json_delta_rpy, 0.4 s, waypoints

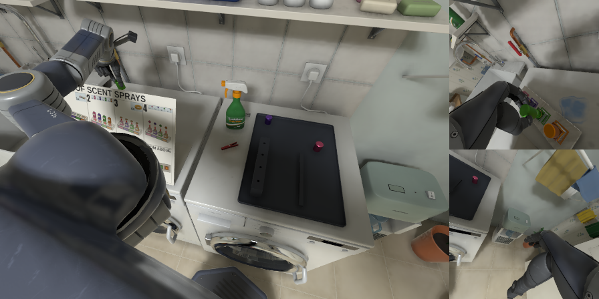R 344 -341 204, 0 0 -100, 100 0 0, 96, tips 15 -12 123, 21 106 124, 4 106 125, -13 107 122, -28 104 102. L 362 808 181, 0 -1 -100, -19 -98 1, 19, tips 15 -29 124, 24 -63 125, 5 -63 125, -11 -43 56, -22 -42 50. Base. Head 39 52. Camera 90 49 625, 48 39 -79, 63 -78 0

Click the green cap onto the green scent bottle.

{"right": {"position": {"x": 0.1, "y": 0.2, "z": 0.3}, "rotation": {"roll": 0.1, "pitch": 0.0, "yaw": 0.0}, "thumb": {"thumb_x": -0.1, "thumb_y": 0.1, "thumb_z": 0.0}}, "left": {"position": {"x": -7.7, "y": 18.0, "z": -27.3}, "rotation": {"roll": 0.4, "pitch": -0.3, "yaw": 2.2}, "grip": 0.05, "thumb": {"thumb_x": 4.2, "thumb_y": -33.7, "thumb_z": -14.9}, "index": {"index_x": -3.0, "index_y": 17.2, "index_z": -6.5}, "middle": {"middle_x": 0.0, "middle_y": 17.1, "middle_z": -7.6}, "ring": {"ring_x": -0.2, "ring_y": -0.3, "ring_z": -0.2}, "little": {"little_x": 0.5, "little_y": 0.4, "little_z": 0.6}}, "base": {"forward": 0.0, "left": 0.1, "turn_left": 0.0}}
